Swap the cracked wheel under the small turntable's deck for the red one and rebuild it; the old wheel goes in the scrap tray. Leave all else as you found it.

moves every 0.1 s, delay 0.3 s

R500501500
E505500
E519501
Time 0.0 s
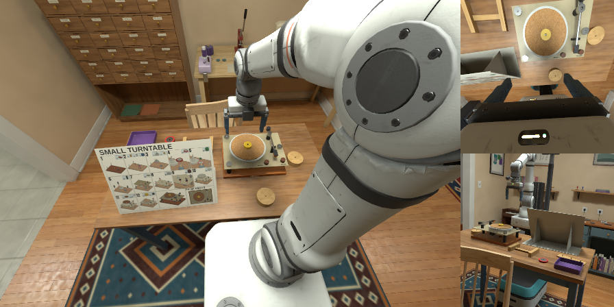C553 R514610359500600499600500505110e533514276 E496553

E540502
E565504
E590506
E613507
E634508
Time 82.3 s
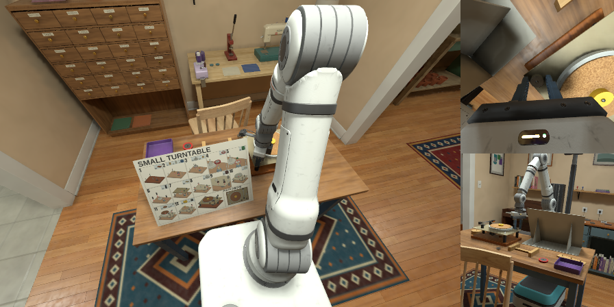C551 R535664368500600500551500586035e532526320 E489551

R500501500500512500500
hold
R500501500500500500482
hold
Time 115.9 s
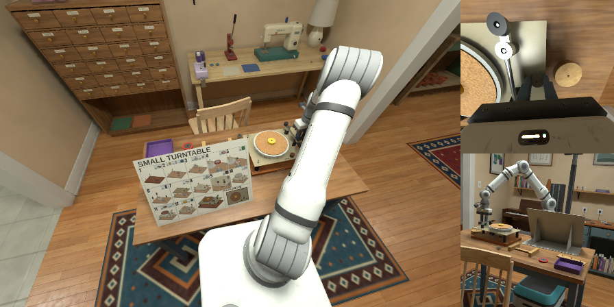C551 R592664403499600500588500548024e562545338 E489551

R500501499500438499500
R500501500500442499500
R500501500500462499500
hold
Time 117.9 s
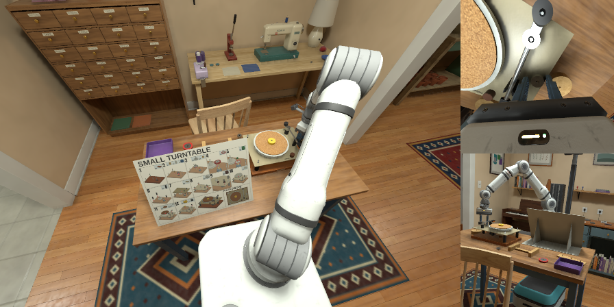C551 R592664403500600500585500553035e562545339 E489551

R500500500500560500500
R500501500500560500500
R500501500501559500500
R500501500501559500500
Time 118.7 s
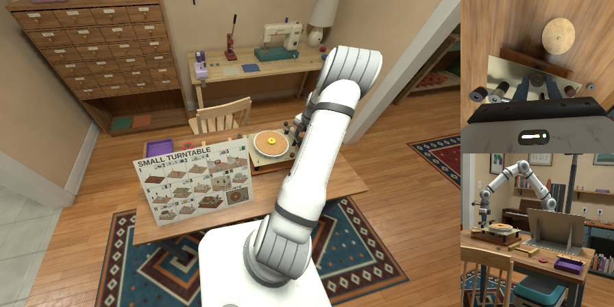C551 R592664403500600500540500408035e562545339 E489551

R500501500500559500500
R500501500500560500500
R500501500500560500500
R500501500501559500500
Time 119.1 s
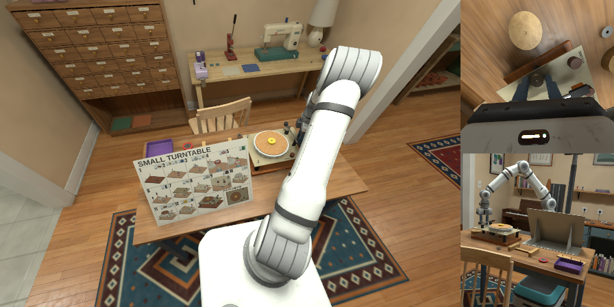C551 R592664403500600499467499406035e562545339 E489551

R500501500501546500482
R500501500500524500500
hold
hold
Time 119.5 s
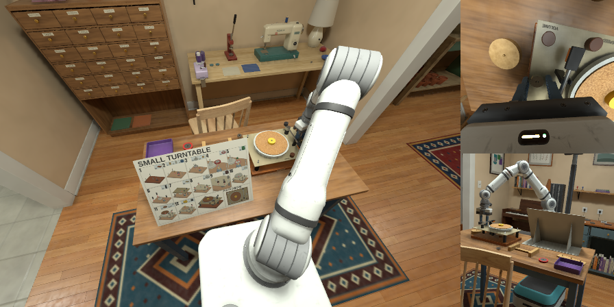C551 R592664403500600500405500467035e562545339 E489551

hold
hold
R500501500500486500500
R500501500500462500490
R500501500500445500500
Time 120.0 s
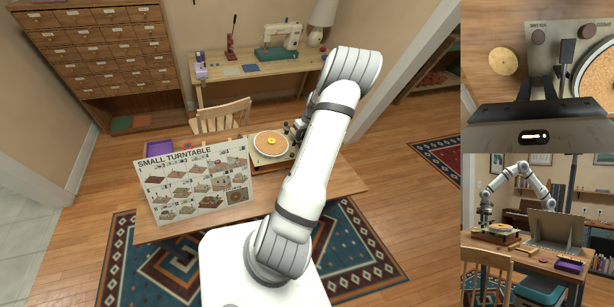C551 R592664403500600500404500473024e562545339 E489551

R500501500500439500500
R500501500500438499500
R500501500500438499500
R500501500500438500500
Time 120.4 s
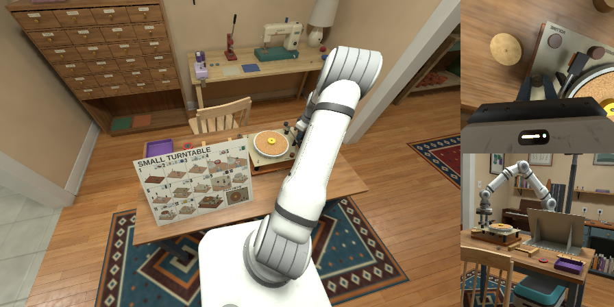C551 R592664403500600500433499426024e562545339 E489551

R500501500500438500500
R500501500500437500500
R500501500500437500500
R500501500500438500500
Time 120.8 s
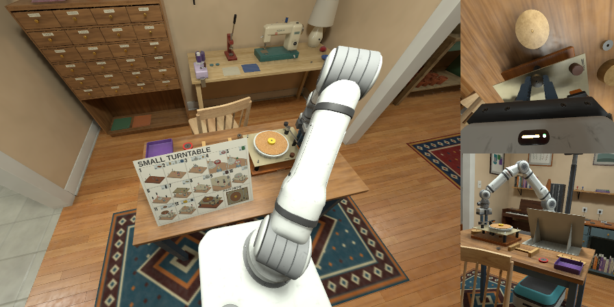C551 R592664403500600500516500401024e562545339 E489551

R500501500500438500500
R500501500500438500500
R500501500500438500500
R500501500500438500500
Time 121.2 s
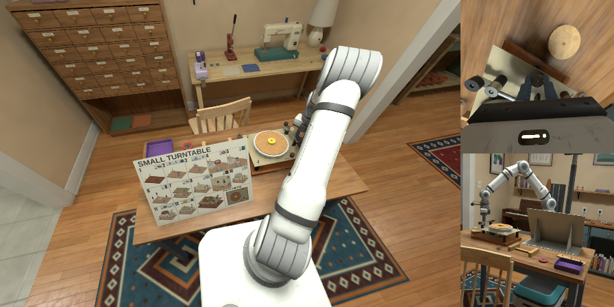C551 R592664403500600500587500451024e562545339 E489551

R500501500500438500500
R500501500500437500500
R500501500500437500500
R500501500500438500500
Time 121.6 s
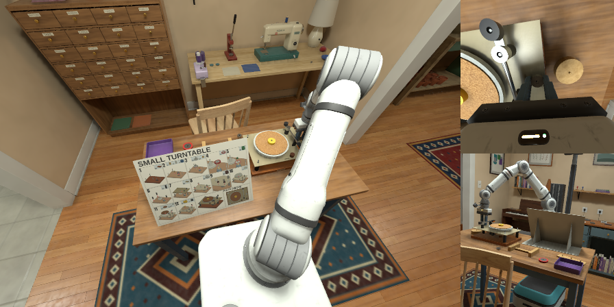C551 R592664403500600500592500538024e562545339 E489551

R500501500500438500500
R500501500500438500500
R500501500500438500500
R500501500500451500500
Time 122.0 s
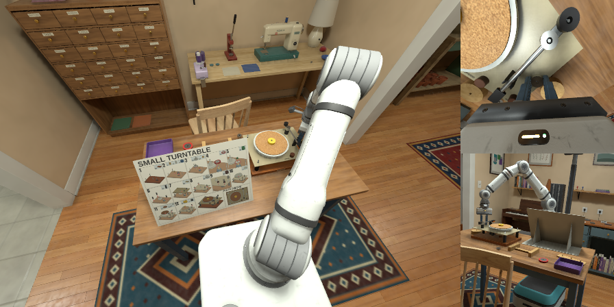C551 R592664403500600500538501592024e562545339 E489551

R500501500500475500500
hold
hold
R500501500500500500511
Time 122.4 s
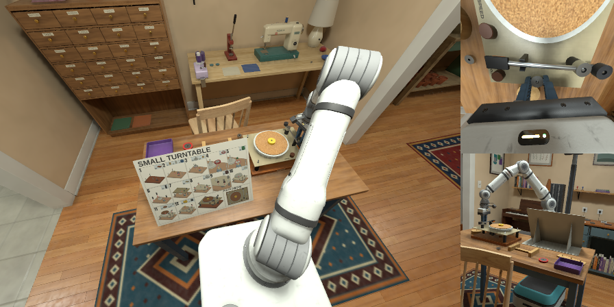C551 R592664403500600499453500589024e562545339 E489551

hold
hold
hold
R500501499500504500500
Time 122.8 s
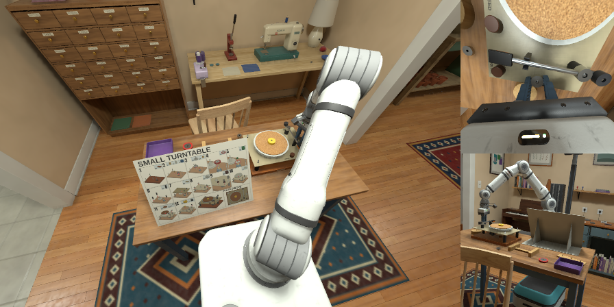C551 R592664403500600499452500588028e562545339 E489551

R500501499500525500500
R500501500500547500500
R500501500500559500500
R500501500500562500500
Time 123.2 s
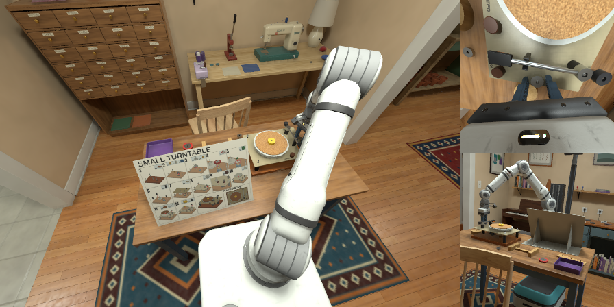C551 R592664402500600499464500593035e562545339 E489551

R500501500500563500500
R500501500500562500500
R500501500500562500500
R500501500500562500500
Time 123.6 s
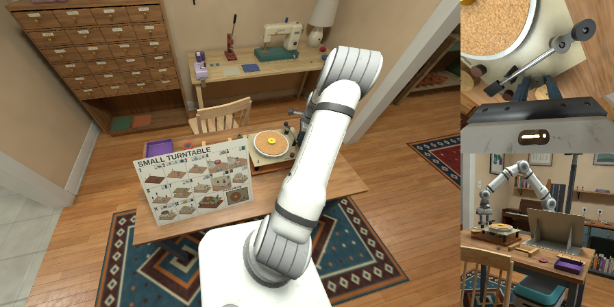C551 R592664403500600500549501587035e562545339 E489551

R500501500500562500500
R500501500500562500500
R500501500500562500500
R500501500500562500500
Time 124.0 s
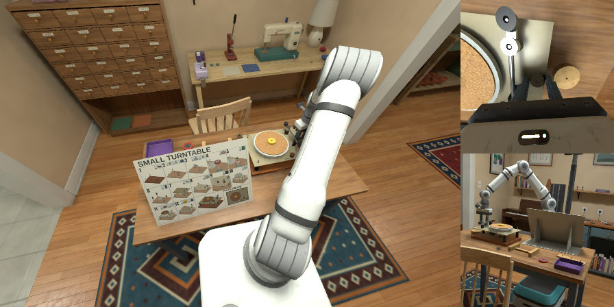C551 R592664403500600500599500516035e562545339 E489551

R500501500500563500500
R500501500500563500500
R500501500501562500500
R500501499501562500500
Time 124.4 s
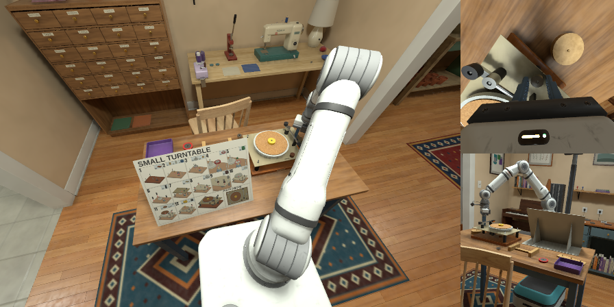C551 R592664403500600499574500433035e562545339 E489551

R500500499500562500500
R500500500500562501500
R500501501500562500500
R500501500500562500500
